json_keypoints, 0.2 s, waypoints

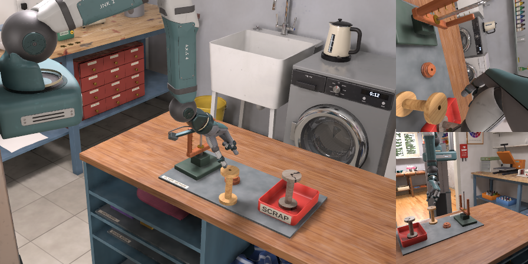R 585 -35 165, 31 -46 -83, 83 56 0, 48, tips 15 3 125, 15 90 126, 6 44 74. Camera -129 -1059 867, 45 77 -45, 87 -49 3
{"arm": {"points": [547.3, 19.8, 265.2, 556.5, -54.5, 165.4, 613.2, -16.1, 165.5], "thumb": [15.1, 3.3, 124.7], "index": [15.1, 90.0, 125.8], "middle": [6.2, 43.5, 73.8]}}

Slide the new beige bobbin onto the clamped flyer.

{"arm": {"points": [548.4, 21.1, 244.0, 560.8, -51.2, 144.3, 611.1, -17.3, 144.4], "thumb": [15.0, 11.3, 124.7], "index": [15.1, 83.0, 125.8], "middle": [6.3, 43.5, 71.8]}}
